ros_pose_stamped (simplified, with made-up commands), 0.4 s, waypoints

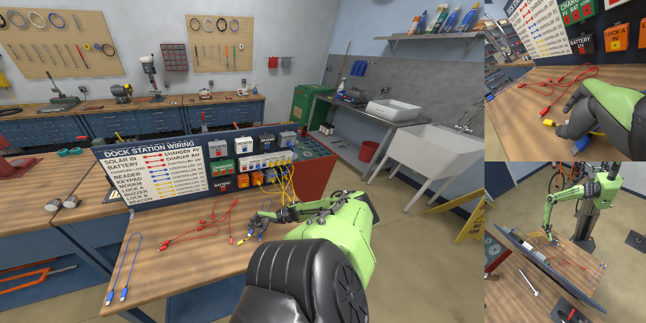R 264 -467 49, 27 74 -61, 92 -39 -6, 16, tips 15 25 125, 15 69 125, 6 44 74, -10 40 66. Base. Head -60 36. Camera 94 -77 750, 41 -70 -58, -86 -50 0
pose: {position: {x: 0.2640, y: -0.4671, z: 0.0494}, orientation: {x: -0.754, y: -0.487, z: -0.352, w: 0.264}}
gripper: {position: 0.0159}
thumb: {thumb_x: 0.0154, thumb_y: 0.0253, thumb_z: 0.1248}
index: {index_x: 0.0152, index_y: 0.0687, index_z: 0.1253}
middle: {middle_x: 0.0061, middle_y: 0.0437, middle_z: 0.0744}
ring: {ring_x: -0.0099, ring_y: 0.0402, ring_z: 0.0662}
base: {forward: 0.0000, left: 0.0000, turn_left: 0.000}
head: {pan: -1.044, tilt: 0.620}

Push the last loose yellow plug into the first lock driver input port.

pose: {position: {x: 0.2658, y: -0.4657, z: 0.0445}, orientation: {x: -0.757, y: -0.487, z: -0.350, w: 0.260}}
gripper: {position: 0.0158}
thumb: {thumb_x: 0.0155, thumb_y: 0.0252, thumb_z: 0.1248}
index: {index_x: 0.0151, index_y: 0.0689, index_z: 0.1253}
middle: {middle_x: 0.0057, middle_y: 0.0437, middle_z: 0.0743}
ring: {ring_x: -0.0099, ring_y: 0.0398, ring_z: 0.0660}
base: {forward: -0.0001, left: 0.0000, turn_left: 0.000}
